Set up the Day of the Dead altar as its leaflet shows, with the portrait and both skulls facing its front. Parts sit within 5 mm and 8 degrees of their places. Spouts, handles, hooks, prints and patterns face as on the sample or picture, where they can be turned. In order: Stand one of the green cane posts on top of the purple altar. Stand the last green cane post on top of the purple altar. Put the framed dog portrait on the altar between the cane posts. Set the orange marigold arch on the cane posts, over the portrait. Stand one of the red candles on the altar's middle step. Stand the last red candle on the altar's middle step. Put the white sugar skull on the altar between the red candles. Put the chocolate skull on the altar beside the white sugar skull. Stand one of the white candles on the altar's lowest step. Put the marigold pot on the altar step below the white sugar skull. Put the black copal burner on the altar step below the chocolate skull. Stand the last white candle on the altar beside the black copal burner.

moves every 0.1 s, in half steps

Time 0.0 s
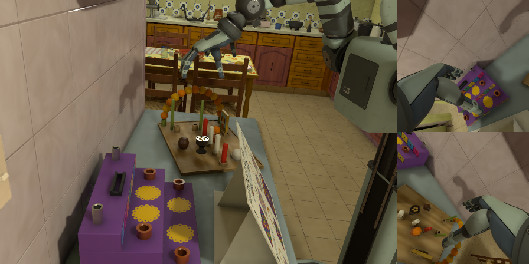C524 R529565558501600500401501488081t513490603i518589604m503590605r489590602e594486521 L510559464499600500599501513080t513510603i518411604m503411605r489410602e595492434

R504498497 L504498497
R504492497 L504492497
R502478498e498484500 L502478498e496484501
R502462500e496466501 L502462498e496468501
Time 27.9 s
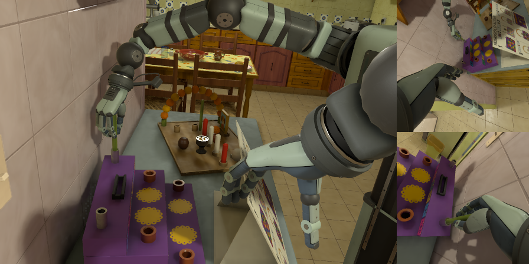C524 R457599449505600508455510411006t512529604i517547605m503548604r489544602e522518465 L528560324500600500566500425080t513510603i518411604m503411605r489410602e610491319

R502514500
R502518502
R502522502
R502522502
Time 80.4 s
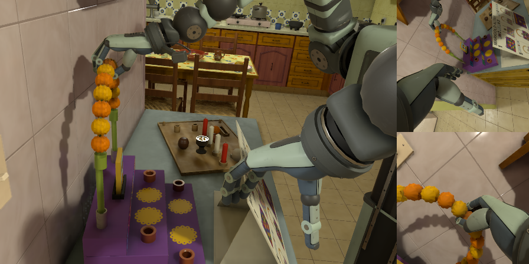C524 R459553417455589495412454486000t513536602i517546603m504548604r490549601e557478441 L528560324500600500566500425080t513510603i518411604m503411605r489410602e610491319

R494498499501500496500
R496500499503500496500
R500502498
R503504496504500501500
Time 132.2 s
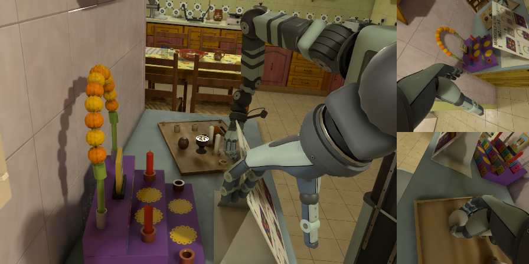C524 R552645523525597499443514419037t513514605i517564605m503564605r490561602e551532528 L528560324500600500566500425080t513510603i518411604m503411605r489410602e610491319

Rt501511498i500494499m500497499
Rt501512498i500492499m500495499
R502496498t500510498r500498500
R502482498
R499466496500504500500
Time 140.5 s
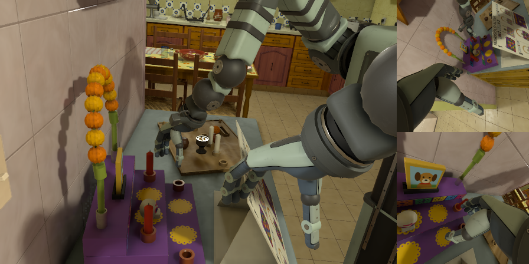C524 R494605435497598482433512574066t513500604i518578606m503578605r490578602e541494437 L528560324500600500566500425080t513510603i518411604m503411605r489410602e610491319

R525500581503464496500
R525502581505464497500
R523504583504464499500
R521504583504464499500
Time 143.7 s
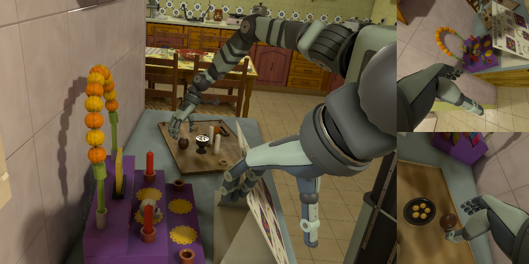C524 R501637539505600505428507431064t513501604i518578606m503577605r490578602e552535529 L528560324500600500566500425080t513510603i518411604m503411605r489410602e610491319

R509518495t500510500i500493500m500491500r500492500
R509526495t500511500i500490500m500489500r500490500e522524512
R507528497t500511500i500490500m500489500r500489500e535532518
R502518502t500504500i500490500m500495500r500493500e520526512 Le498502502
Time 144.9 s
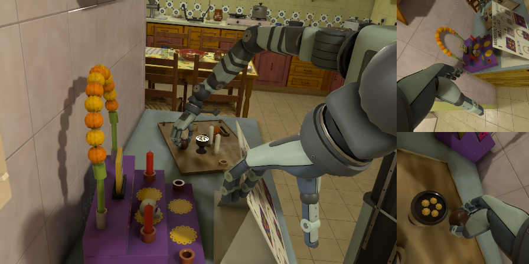C524 R502646539505600505428507431035t513515604i517563605m503563605r490559603e554544531 L528560324500600500566500425080t513510603i518411604m503411605r489410602e610491320

hold
Rm500496499
R504496499i500493499
R502488500t501509498i500494499
R502482500t501508499m500498500e503486507
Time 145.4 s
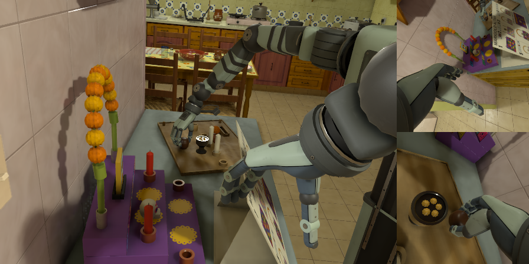C524 R502645539505600505428507431035t512515605i518562606m503563605r490557603e555543531 L528560324500600500566500425080t513510603i518411604m503411605r489410602e610491319

R503478496t501507499i500495499e498482500 Le498502500
R503476496e490478498
R504470490500504500500e483466491 Le498502500
R507464485502508500500t500508499e476454486 Le496502501
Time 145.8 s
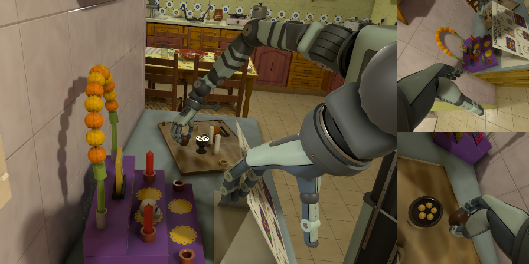C524 R502641538505600504427507432035t513515604i518562605m503563606r490557603e554538530 L528560324500600500566500425080t513510603i518411604m503411605r489410602e610491319

R507460485502508500500e476452484
R509462485500508500500e477456480
R511458471500514500500e476444474
R511446449500524500500
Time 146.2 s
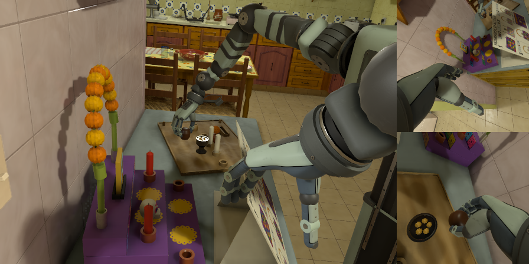C524 R503633533505600504422507438035t512515604i518562605m503563606r490557603e548526526 L528560324500600500566500425080t513510603i518411604m503411605r489410602e610491320

R511436433500532500500
R514442429500534498500
R510448427500534498500
R508456426500534500500
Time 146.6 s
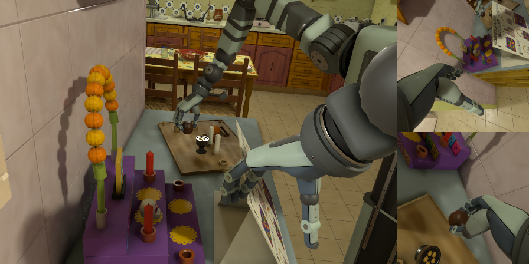C524 R504620518506600503409507460035t512515604i518562605m503563606r490557603e544507515 L528560324500600500566500425080t513510603i518411604m503411605r489410602e610491320

R506460428498534500500
R504462430498534500500
R502464429500534500500
R500466427500534500500
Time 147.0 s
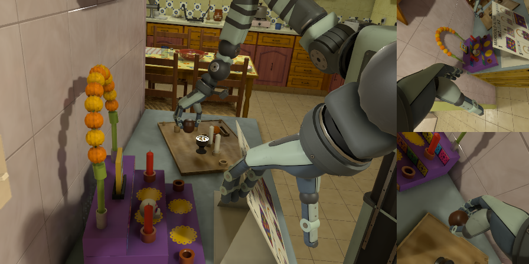C524 R505612502507600501401507486035t512515604i518562605m503563606r490557603e544495504 L528560324500600500566500425080t513510603i518411604m503411605r489410602e610491320

R498468427500534500500e491462432
R496470428500536500500e487466419
R493472432500536500500
R491474432500536500500
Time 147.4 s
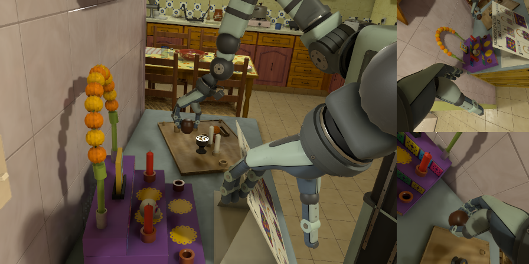C524 R503606486507600499401507513035t512515604i518562605m503563606r490557603e541487486 L528560324500600500566500425080t513510603i518411604m503411605r489410602e610491320

R489476431500536500500
R487480431498536500500
R487482433498536500500
R485484435500536502500
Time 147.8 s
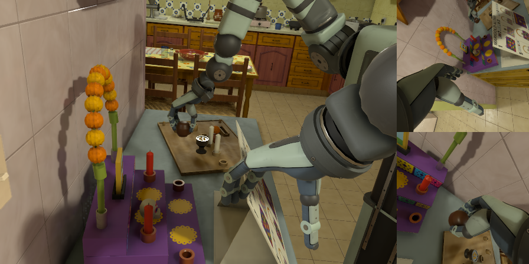C524 R500601471507600497408507539035t512515604i518562605m503563606r490557603e542484461 L528560324500600500566500425080t513510603i518411604m503411605r489410602e610491320

R481486434500538502500
R480490436498538500500
R478494436498536500500
R474498435500534502500
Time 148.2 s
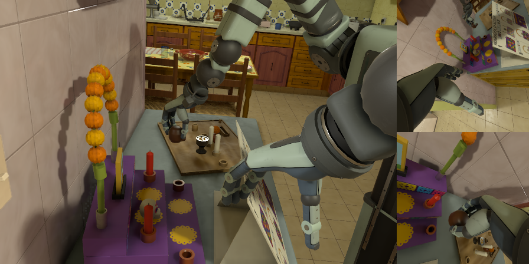C524 R495600456506600496422507563035t512515604i518562605m503563606r490557603e544487445 L528560324500600500566500425080t513510603i518411604m503411605r489410602e610491320

R472502435500536502500
R472508436498536500500t501508499m501497499
R472520438498534500500
R470534438500534500500
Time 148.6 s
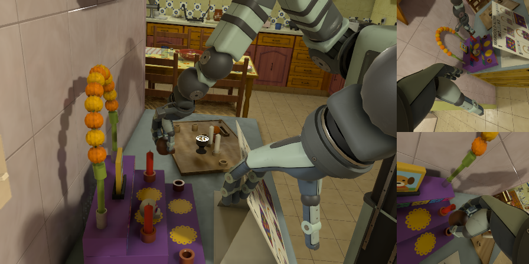C524 R488602441504600494442507581035t512515604i518562605m503563606r490557603e542495434 L528560323500600500566500425080t513510603i518411604m503411605r489410602e610491320

R473548445500532500500
R479566458498524502500t501509499i499494499
R486568473498514502500
R494552489500506500500
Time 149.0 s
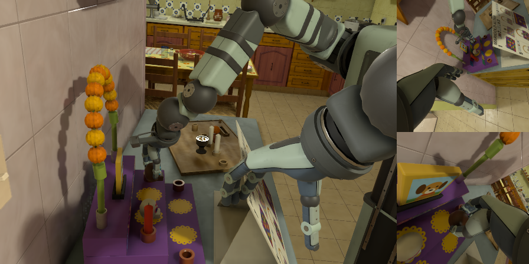C524 R483616430503600494458507591035t513515604i518562605m504563605r490557603e537512427 L528560323500600500566500425080t513510603i518411604m503411605r489410602e610491320

R498530500500502500500
R501510504
hold
hold
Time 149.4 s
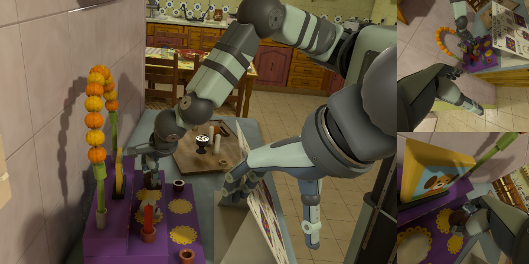C524 R483620430503600494459507591035t513515605i517562605m504563605r490557603e536516426 L528560324500600500566500425080t513510603i518411604m503411605r489410602e611491320

hold
hold
hold
R501498504
R501498506
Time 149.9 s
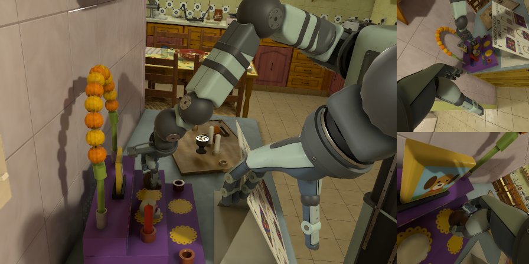C524 R482620430503600494459507591035t513515605i517562605m504563605r490557603e536516426 L528560323500600500566500425080t513510603i518411604m503411605r489410602e610491320

hold
hold
hold
R498508502500502500500
R496516499500504500500
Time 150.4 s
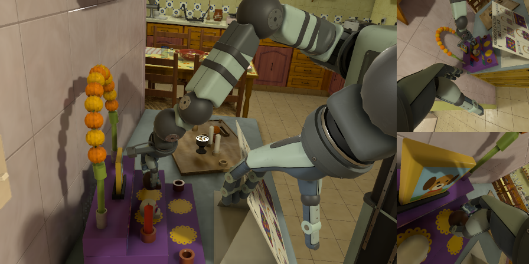C524 R482621430503600494460507591035t513515605i517562605m504563605r490557603e535517427 L528560324500600500566500425080t513510603i518411604m503411605r489410602e610491320

R496520499
R500520502
R502516502
R502512502
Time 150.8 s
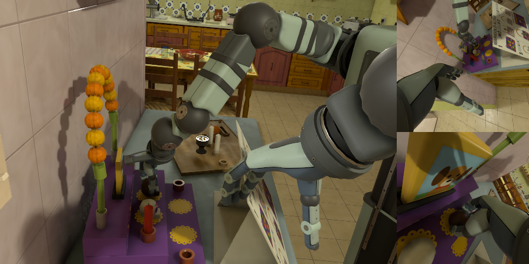C524 R481625430503600494461507592035t513515605i517562605m504563605r490557603e534522426 L528560323500600500566500425080t513510603i518411604m503411605r489410602e610491320

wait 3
R502500502t501506499i500496499m500498499
Rt500502500i500499500m500499500
Rt500499500i500501500m500501500
Rr500501500
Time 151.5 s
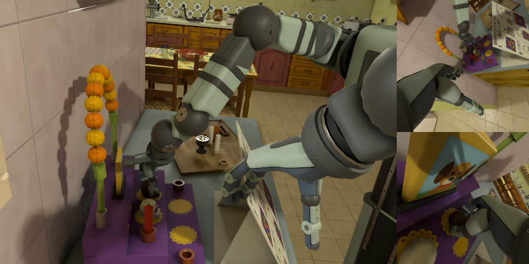C524 R481626430503600494461507592038t513513605i518563605m504563605r490557603e534523426 L528560323500600500566500425080t513510603i518411604m503411605r489410602e610491320

Rt500499500i500501500m500501500r500502500
Rt500499500i500501500m500502500
Rt500497500i500503500m500503500r500504500
R502498502t500494500i500507500m500507500r500508500
Ri500507500m500507500r500511500
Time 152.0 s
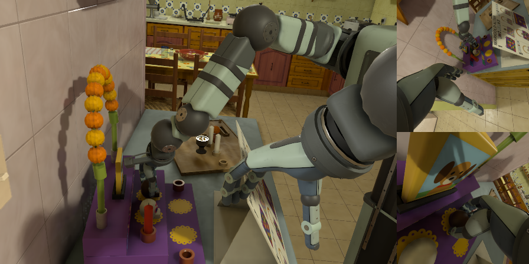C524 R481626430503600494461507592046t513509605i518568606m504568605r490563603e534523426 L528560323500600500566500425080t513510603i518411604m503411605r489410602e610491320

Rr500511500
hold
hold
hold
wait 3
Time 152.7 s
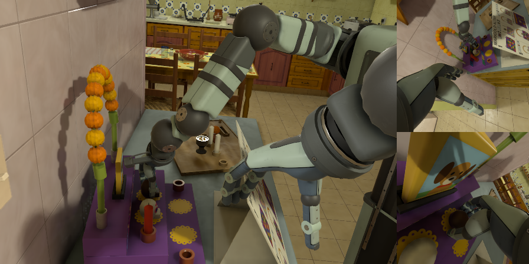C524 R481626430503600494461507592052t513507605i518571605m503572605r490572603e534523426 L528560323500600500566500425080t513510603i518411604m503411605r489410602e610491320

R502496502
R502482502
R503462505
R505434507
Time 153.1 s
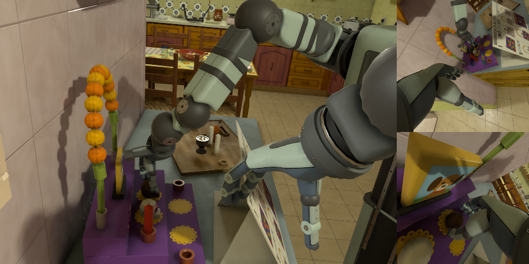C524 R481620430503600494461507592052t513507605i518571605m503572605r490572603e535519426 L528560323500600500566500425080t513510603i518411604m503411605r489410602e610491320

R508416515500498500500
R514410537502490500500
R524418561502482500500
R531440580502476500500
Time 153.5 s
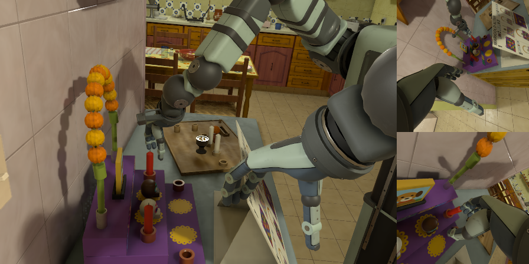C524 R485602440503600495452506587052t513507605i518571605m503572605r490572603e540500432 L528560323500600500566500425080t513510603i518411604m503411605r489410602e610491320

R535460595502474500500
R538476602502472500500
R540488602502470500500
R540498602500470500500
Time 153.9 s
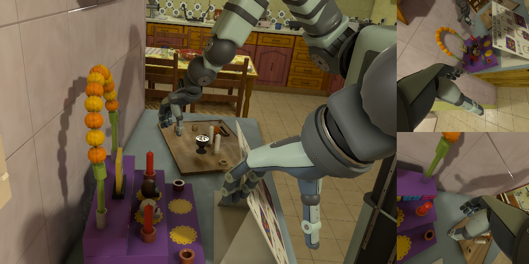C524 R494597462503600496434505575052t513507605i518571605m504572605r490572603e543487445 L528560324500600500566500425080t513510603i518411604m503411605r489410602e610491320

R540504602500470500500
R540508600502470502500
R540512600502470502500
R540516600502470500500
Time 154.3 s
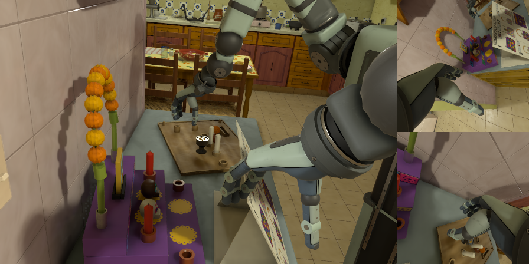C524 R502599484503600497418504558052t513507605i518571605m504572605r490572603e542483464 L528560324500600500566500425080t513510603i518411604m503411605r489410602e610491320

R538520600502470500500
R538522600502470502500e514514636
R540526600500472502500e528522635
R540530598500472500500e524530610
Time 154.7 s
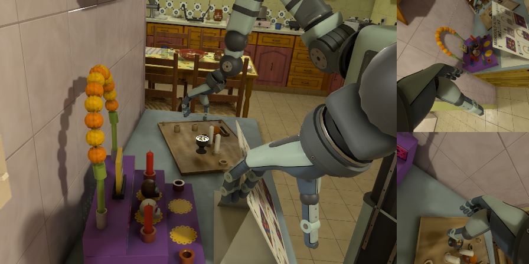C524 R511605506502600498408503539052t513507605i518571605m504572605r490572603e546486493 L528560324500600500566500425080t513510603i518411604m503411605r489410602e610491320

R541532596502470500500e507540576
R539532594502470502500e492550558
R537532593502470502500e500558563
R535534595502470502500
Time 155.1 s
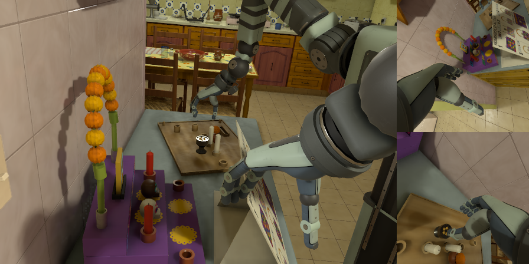C524 R519612527502600500401502517052t513507605i518571605m504572605r490572603e547497509 L528560324500600500566500425080t513510603i518411604m503411605r489410602e610491320

R537538593500472502500
R538542588500474502500
R532544576501478504500
R522538552502484502500
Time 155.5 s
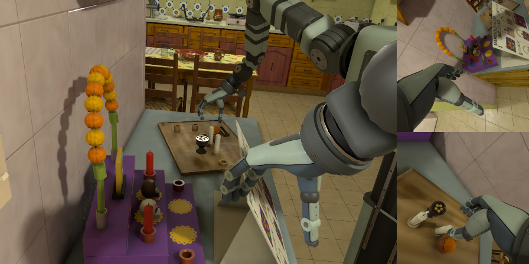C524 R526622545500600500400500498052t513507605i518571605m504572605r490572603e552512524 L528560324500600500566500425080t513510603i518411604m503411605r489410602e610491320

R513528529500490500500
R506514511
R504502503
hold
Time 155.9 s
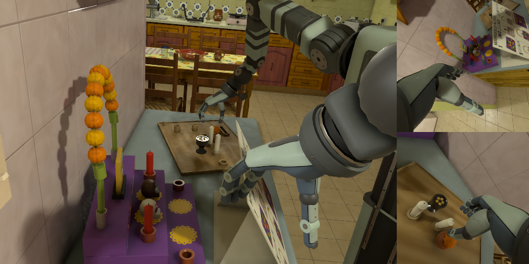C524 R527625548500600500400500495052t513507605i518571605m504572605r490572603e553517527 L528560324500600500566500425080t513510603i518411604m503411605r489410602e610491320

hold
hold
hold
hold
R503498496
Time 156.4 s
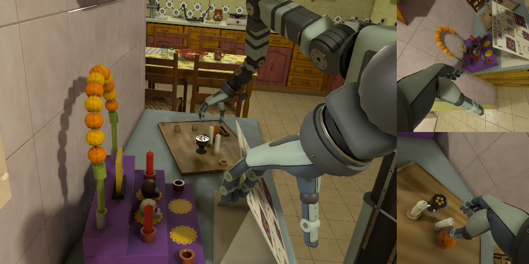C524 R527625548500600500400500495052t513507605i518571605m504572605r490572603e553517527 L528560324500600500566500425080t513510603i518411604m503411605r489410602e610491320

hold
hold
R502498498
hold
R502506498t500504500i500497500m500496500r500497500
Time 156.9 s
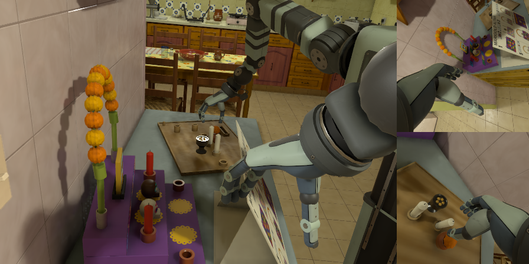C524 R527625548500600500400500495052t513507605i518571605m504572605r490572603e553517527 L528560324500600500566500425080t513510603i518411604m503411605r489410602e610491320

R504520499t500508500i500493500m500493500r500494500
R506532499t500511500i500490500m500490500r500490500
R504540499t500512500i500489500m500489500r500489500
R502538500t500511500i500489500m500489500r500489499
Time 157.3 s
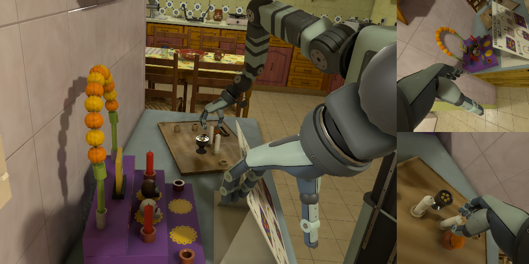C524 R528633548500600500400500495030t513518605i518560606m504561605r490562603e555523529 L528560324500600500566500425080t513510603i518411604m503411605r489410602e610491320

R502530500t500510500i500489500m500489500r500489499
R502518498t500509500i500494500m500494500r500494500
Rt500504500i500494500m500494500r500495500
Rt500500499i500498500m500498500r500495500
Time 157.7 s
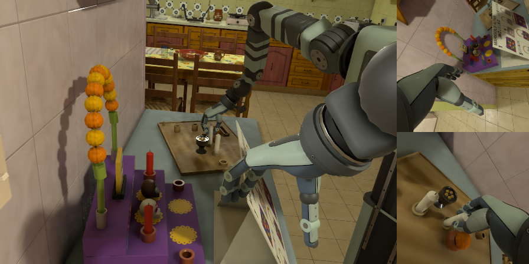C524 R528636548500600500400500495014t513525605i518553606m504552606r490553602e556526531 L528560324500600500566500425080t513510603i518411604m503411605r489410602e610491320

Rt500505498i500495498m500498499r500493500
Rt501513495i500493497m500498498
Rt502518494i499491497m500496498
Rt502516495
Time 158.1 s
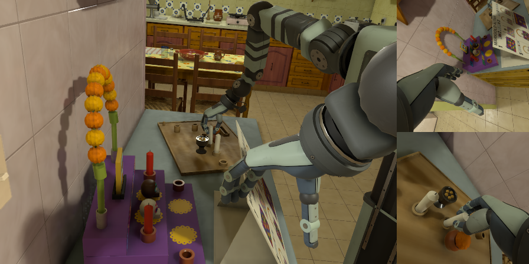C524 R528636548500600500400500495011t513528604i518552605m503552605r490547602e556526531 L528560324500600500566500425080t513510603i518411604m503411605r489410602e610491320

Rm500495498
Ri500489497
Ri500489496
hold
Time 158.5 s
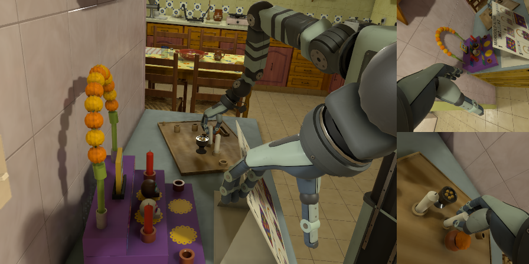C524 R528636547500600500400500495011t513528604i518552606m503552605r490547602e556526531 L528560324500600500566500425080t513510603i518411604m503411605r489410602e610491320

hold
R502484500
R502464498
R505440497
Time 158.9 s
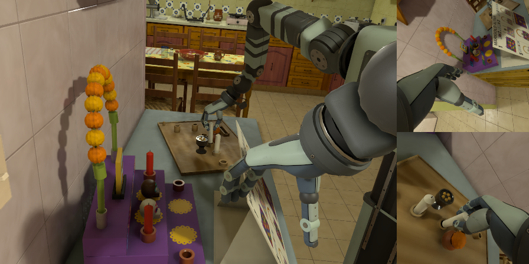C524 R528631547500600500400500495011t513528604i518552605m503552605r490547602e555523530 L528560324500600500566500425080t513510603i518411604m503411605r489410602e610491320

R504424488500496502500
R499426459500488502500
R496436428500478500500
R493452410500472500500
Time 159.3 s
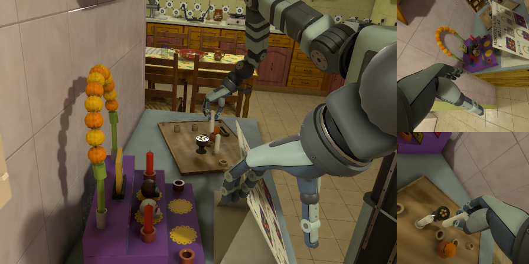C524 R526616536500600500401500484011t513528604i518552605m503552605r490547602e550510522 L528560324500600500566500425080t513510603i518411604m503411605r489410602e610491320

R490464401500470500500
R493474399500468500500
R493478399500468500500
R493482399500468500500
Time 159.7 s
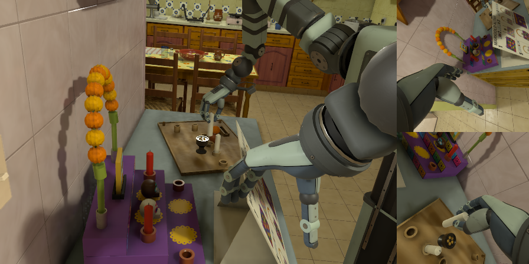C524 R524611514500600500408500461011t513528604i518552605m503552605r490547602e545502512 L528560324500600500566500425080t513510603i518411604m503411605r489410602e610491320

R491484397500468500500
R491486397500468500500
R491488397500468500500e485478455
R491490397500468500500
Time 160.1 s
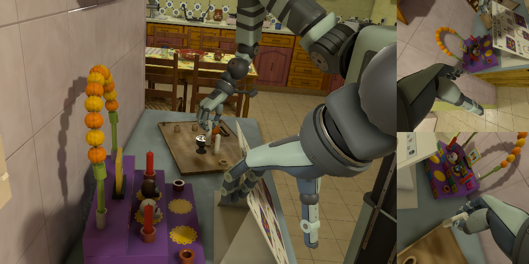C524 R521608491500600500421500439011t513528604i518552605m503552605r490547602e541497501 L528560324500600500566500425080t513510603i518411604m503411605r489410602e610491320

R491492397500468500500
R493494397500468500500
R491494399500470500500
R491496399500470500500
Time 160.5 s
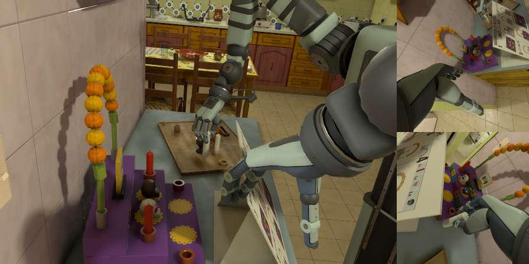C524 R518608468500600501438500422011t513528604i518552605m503552605r490547602e537494488 L528560324500600500566500425080t513510603i518411604m503411605r489410602e610491320

R491496397500468500500
R491498399500468500500
R491498399498468500500
R489500399498468500500
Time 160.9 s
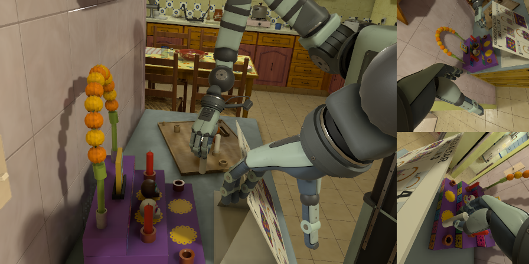C524 R515608445500600500459500409011t513528604i518552605m503552605r490547602e534493472 L528560324500600500566500425080t513510603i518411604m503411605r489410602e610491320

R489500399500468502500
R489502397500468502500
R491504397500470500500
R491504397500470500500
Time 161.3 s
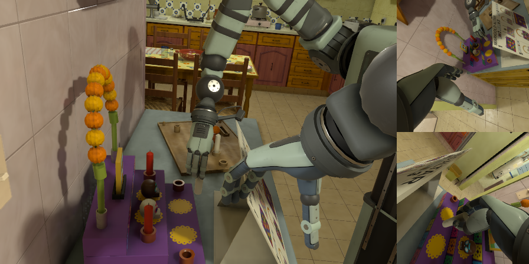C524 R513609421500600500482500402011t513528604i518552605m503552605r490547602e533496456 L528560324500600500566500425080t513510603i518411604m503411605r489410602e610491320

R489506399500468500500
R489508399500468500500
R489510399500470502500
R489516407498472502500
